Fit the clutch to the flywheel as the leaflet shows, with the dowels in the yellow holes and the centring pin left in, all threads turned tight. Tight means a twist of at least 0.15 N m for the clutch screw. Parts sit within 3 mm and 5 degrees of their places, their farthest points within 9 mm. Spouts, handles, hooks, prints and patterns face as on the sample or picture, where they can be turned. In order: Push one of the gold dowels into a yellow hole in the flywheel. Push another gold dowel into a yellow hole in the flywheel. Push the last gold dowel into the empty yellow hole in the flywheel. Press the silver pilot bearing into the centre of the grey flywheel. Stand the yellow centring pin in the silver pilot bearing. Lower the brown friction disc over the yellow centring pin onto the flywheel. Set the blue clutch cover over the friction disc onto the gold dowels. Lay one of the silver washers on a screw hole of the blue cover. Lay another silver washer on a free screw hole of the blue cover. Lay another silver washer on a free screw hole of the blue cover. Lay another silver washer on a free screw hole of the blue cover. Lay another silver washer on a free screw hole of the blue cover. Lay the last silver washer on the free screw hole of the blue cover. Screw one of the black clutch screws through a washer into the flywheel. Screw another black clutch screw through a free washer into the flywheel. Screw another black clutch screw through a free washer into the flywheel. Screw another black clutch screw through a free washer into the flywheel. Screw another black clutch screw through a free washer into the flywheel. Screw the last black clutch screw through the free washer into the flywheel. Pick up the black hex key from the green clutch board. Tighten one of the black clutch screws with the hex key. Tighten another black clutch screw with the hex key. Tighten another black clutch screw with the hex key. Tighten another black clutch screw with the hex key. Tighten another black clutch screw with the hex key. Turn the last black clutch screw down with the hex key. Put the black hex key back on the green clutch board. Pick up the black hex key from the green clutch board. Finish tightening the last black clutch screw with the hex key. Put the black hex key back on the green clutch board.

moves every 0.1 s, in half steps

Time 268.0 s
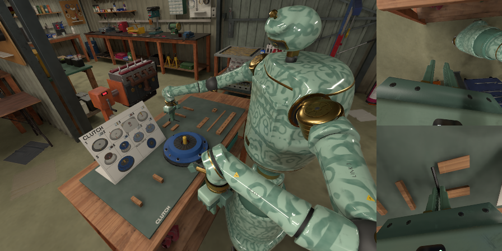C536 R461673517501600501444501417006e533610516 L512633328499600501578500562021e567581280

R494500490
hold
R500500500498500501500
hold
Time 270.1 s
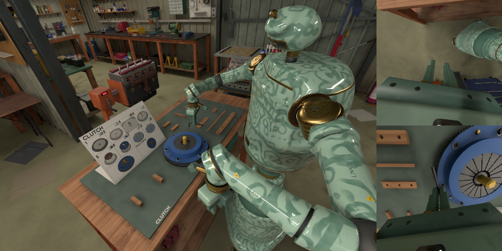C536 R500655472499600502465501406005e543610528 L512633328499600501578500562021e567581280

R517530483499498498500e508526488
R506520495
R502506499
hold
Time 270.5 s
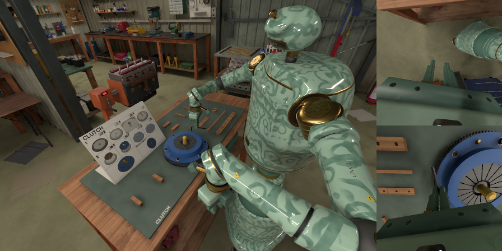C536 R502659470500600501466501406005e544613526 L512633328499600501578500562021e567581280

hold
R495506504497498500500
R491514505494498500500
R494516505496498501500
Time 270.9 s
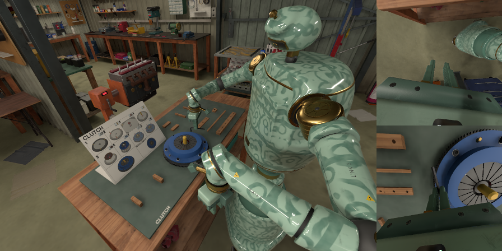C536 R501662471501600499467499406005e545614526 L512633328499600501578500562021e567581280

R497512503
R498508501498500501500
R500506500
R501506502
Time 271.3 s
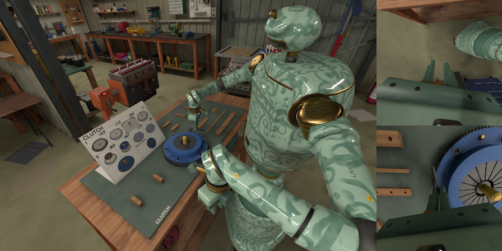C536 R500663471500600498467498406005e547616526 L512633328499600501578500562021e567581280

R500506500
R502504499
hold
hold
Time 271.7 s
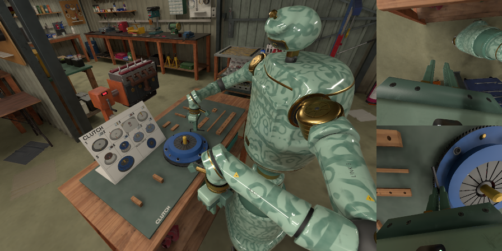C536 R500664471500600498467498406005e547616526 L512633328499600501578500562021e567581280

R499500496500514500500
R496502493500528500500
R495500491500532500500
R495500491499532498500
